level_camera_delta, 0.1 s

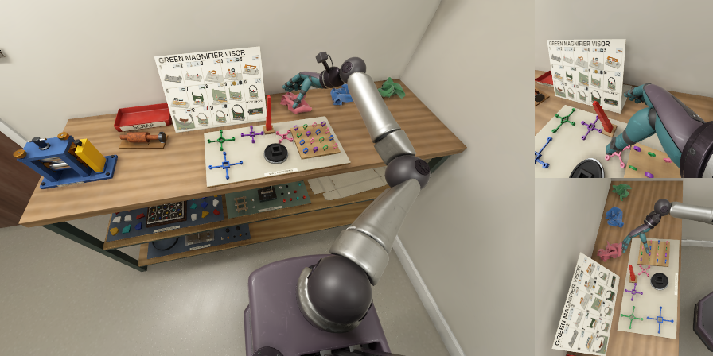R 88 498 731, -66 74 -14, -24 -3 97, 96, tips 15 -12 123, 21 106 124, 4 106 125, -13 107 122, -28 104 102. Base. Camera 688, 0 82 57, 100 0 0

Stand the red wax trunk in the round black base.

R519514507496505504500 B500500500
